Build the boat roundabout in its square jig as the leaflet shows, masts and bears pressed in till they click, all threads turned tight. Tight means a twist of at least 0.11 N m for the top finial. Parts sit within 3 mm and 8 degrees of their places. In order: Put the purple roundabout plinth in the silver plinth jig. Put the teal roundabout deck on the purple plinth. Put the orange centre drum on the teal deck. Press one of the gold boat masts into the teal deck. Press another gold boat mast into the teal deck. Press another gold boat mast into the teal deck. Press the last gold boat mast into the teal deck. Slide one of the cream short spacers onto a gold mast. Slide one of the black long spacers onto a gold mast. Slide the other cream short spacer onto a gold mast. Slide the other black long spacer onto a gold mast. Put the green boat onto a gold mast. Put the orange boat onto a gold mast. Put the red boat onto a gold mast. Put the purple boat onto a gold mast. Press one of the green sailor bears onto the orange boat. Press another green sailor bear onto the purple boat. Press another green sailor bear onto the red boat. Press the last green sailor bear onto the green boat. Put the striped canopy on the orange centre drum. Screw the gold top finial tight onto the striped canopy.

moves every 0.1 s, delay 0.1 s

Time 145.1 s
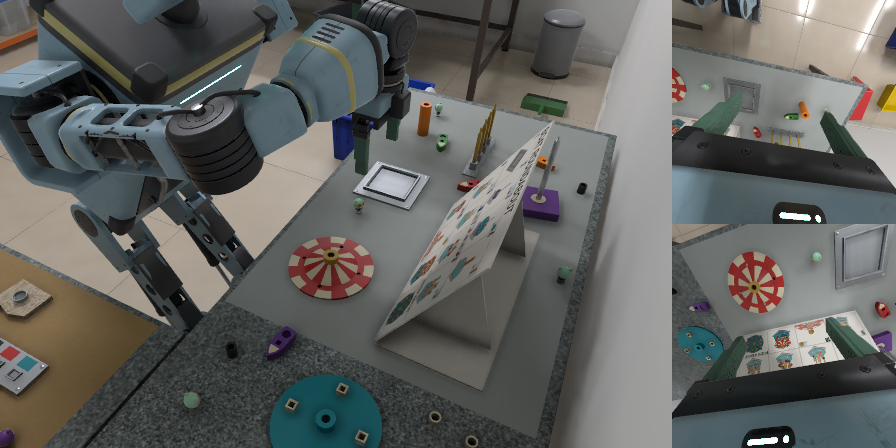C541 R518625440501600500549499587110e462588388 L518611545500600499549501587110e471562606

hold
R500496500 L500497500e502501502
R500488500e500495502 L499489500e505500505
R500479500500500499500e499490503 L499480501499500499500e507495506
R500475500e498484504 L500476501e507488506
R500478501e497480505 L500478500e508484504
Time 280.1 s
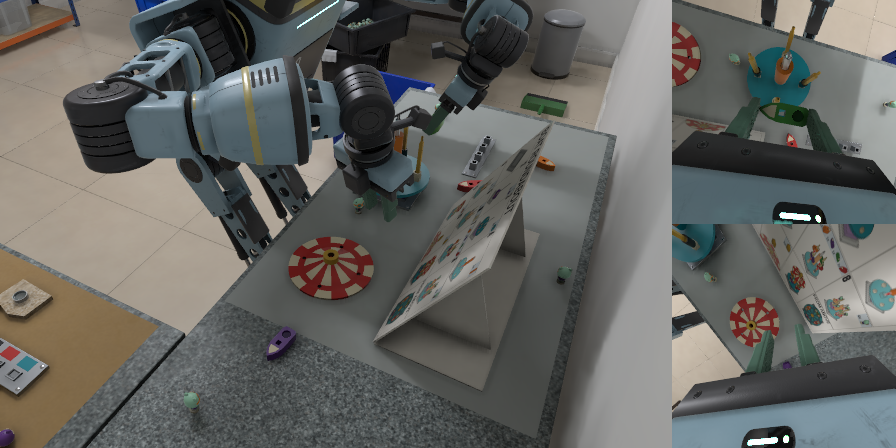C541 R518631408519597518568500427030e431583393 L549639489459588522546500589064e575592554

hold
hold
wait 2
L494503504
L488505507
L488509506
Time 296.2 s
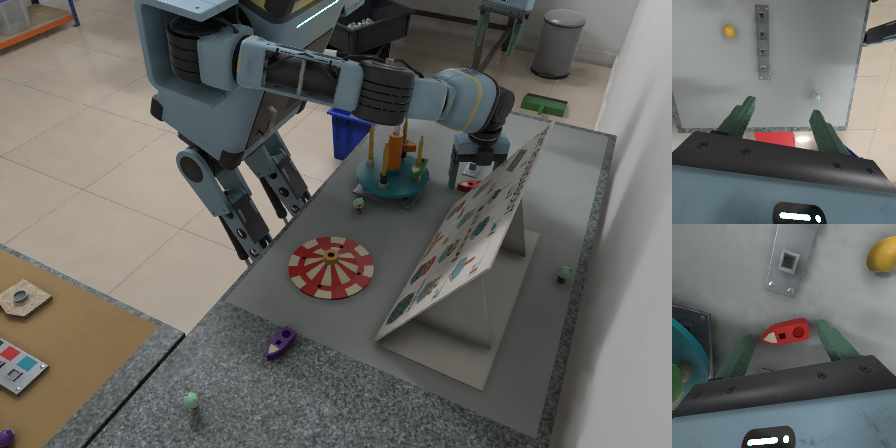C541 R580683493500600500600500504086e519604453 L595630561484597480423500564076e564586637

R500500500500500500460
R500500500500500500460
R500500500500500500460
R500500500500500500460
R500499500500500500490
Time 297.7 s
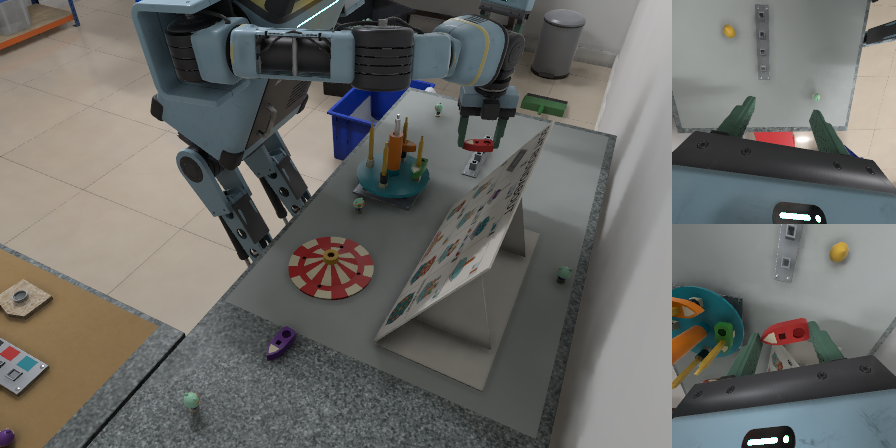C541 R577652492500600500600500492064e517584446 L596630561484597480423500564076e564586637

R460474489500511501500e478476467
R454484488500511500500
R451493487500511500500
R450499487500510501500
R450502487501510501500
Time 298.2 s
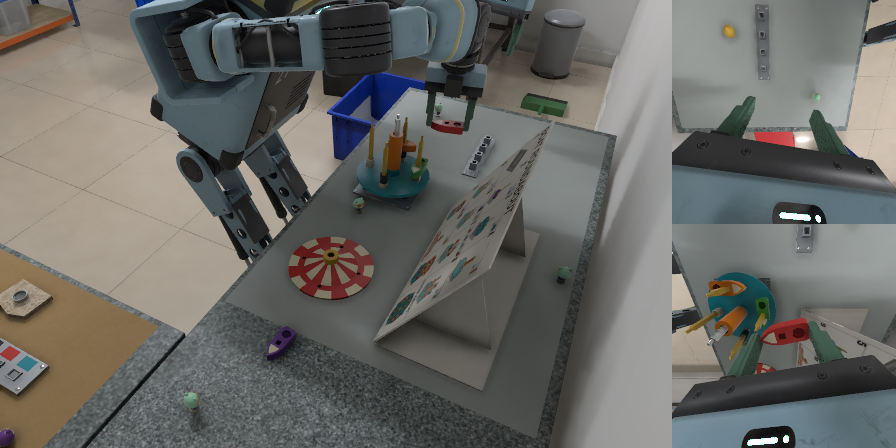C541 R556640487501600500596499472064e505571429 L596630561483597480423500564076e564586637

R451502487501511501500
R454503488500510501500e475492478
R460503489500508501500e478492482 Le501498500
R470502492500506501500
R481501495
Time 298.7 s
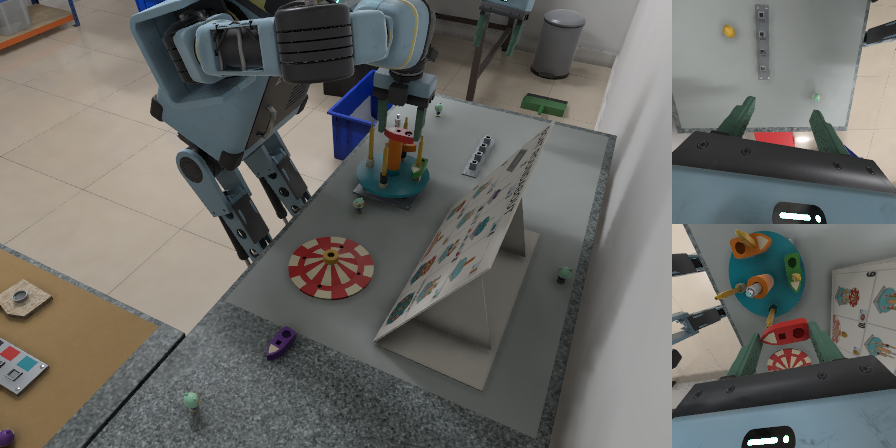C541 R531641480500600500590500456064e492567416 L595631561483597480423500564076e564586637

R490502498
hold
hold
hold
hold
R503503506
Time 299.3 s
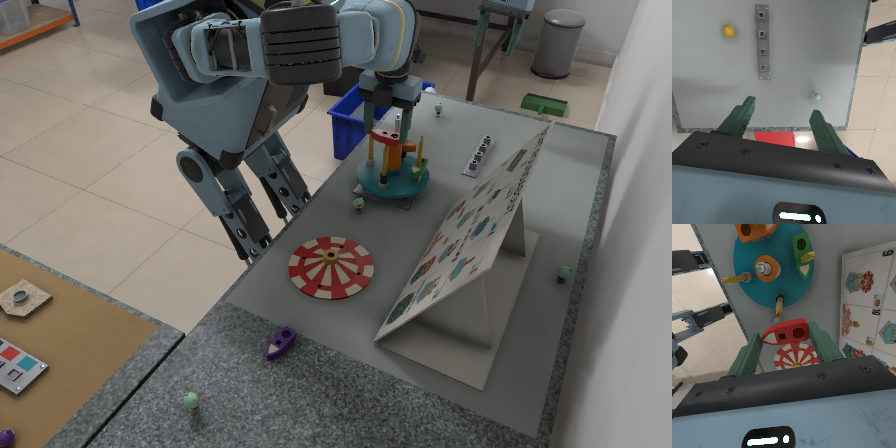C541 R526641479500600500588501453064e488567414 L596630561484597480423500564076e564586637

R505506512499499499500
R505510512499498498500
R503512508
R501513504
R500512501
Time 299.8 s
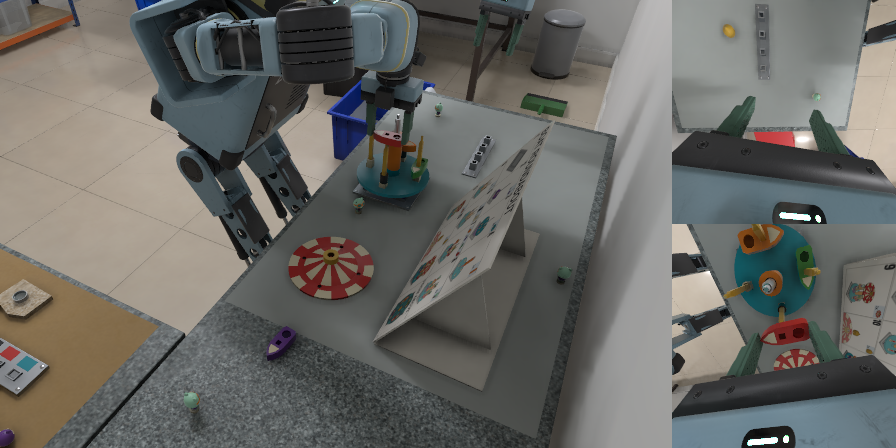C541 R527645483501600499589499455064e493568417 L596630561484597480423500564076e564586637

R500512500
R500512500
R500514500
R500516500
R500521500e506510503
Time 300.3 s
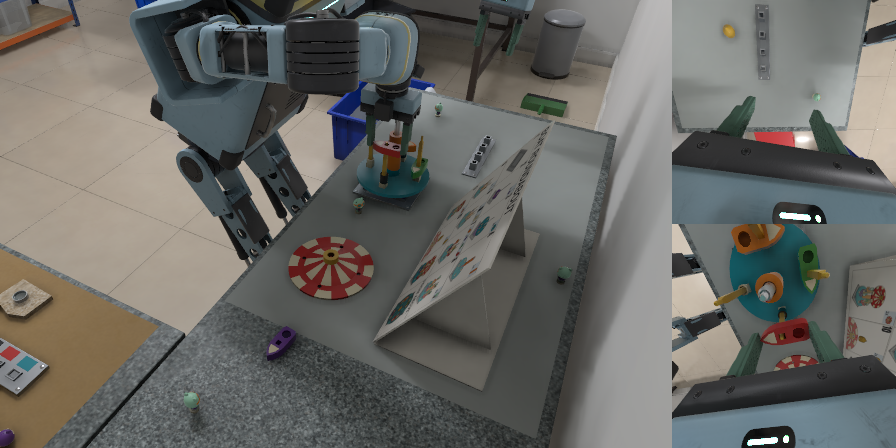C541 R527652483501600500589499455064e495572417 L596630561484597480423500564076e564586637

R500524500500501500500e507511504
R500524500e506513502
R500521500e505512502
R500515500500501500500
R500509500
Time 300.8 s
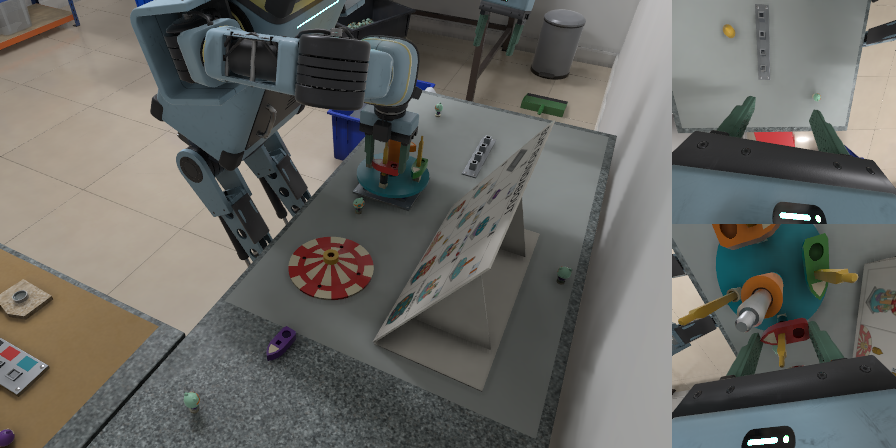C541 R527664483501600500589499454064e498578418 L596630561484597480423500564076e564586637

hold
hold
hold
R500501500500500500512
hold
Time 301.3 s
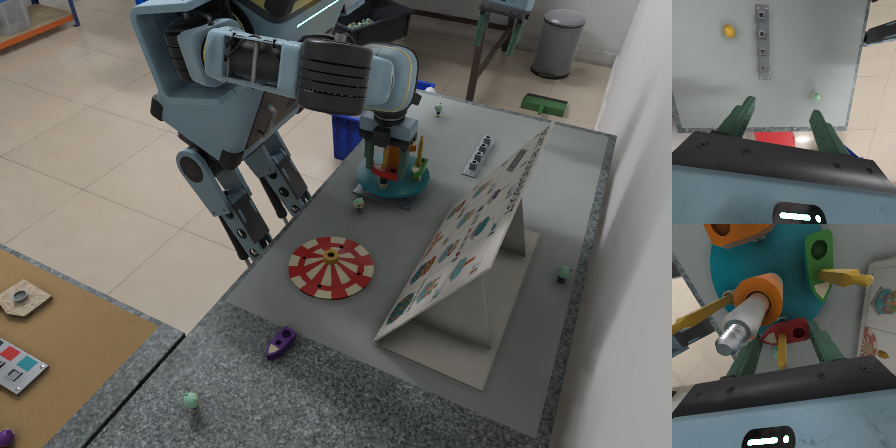C541 R527666483501600500588499453064e499580419 L596630561484597480423500564076e564586637

hold
hold
R500498500
R500494500
R500488500
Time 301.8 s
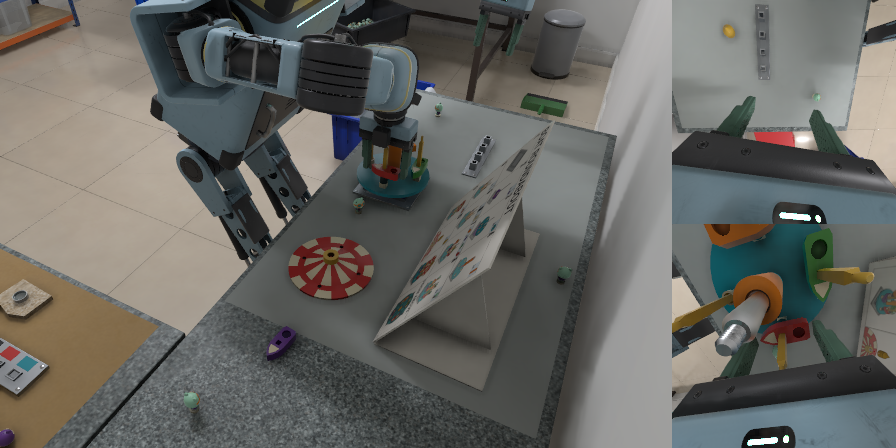C541 R527665483501600500588499453076e499580419 L596630561484597480423500564076e564586637

R500481500
R500477500
R500480500
R500486500
R500493500
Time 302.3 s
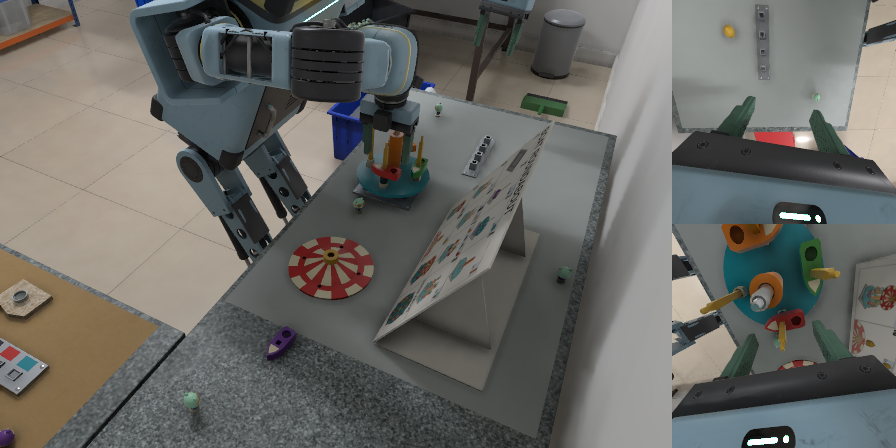C541 R527656483501600500588499453076e497575418 L596630561484597480423500564076e564586637

hold
hold
B500500499
B497499490
B492499474
B486498457
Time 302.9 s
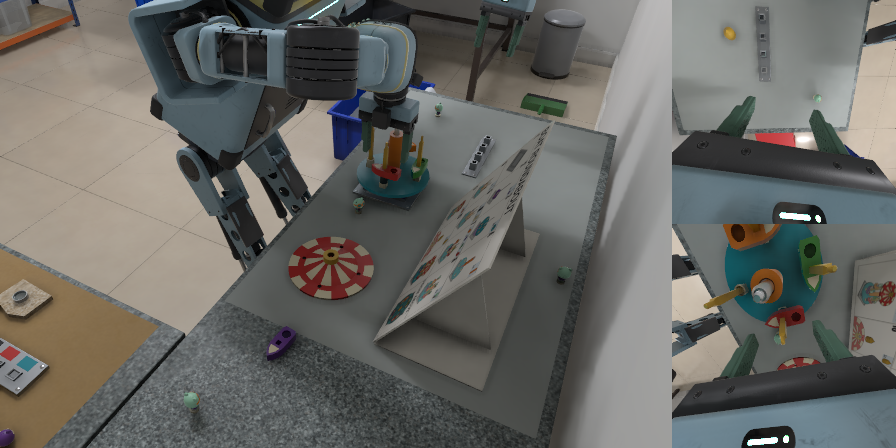C541 R526655482501600500587499451076e495574417 L596631559483597481424500565076e564586636

B482497444
B480497436
B479498436
B481498442
B485498453
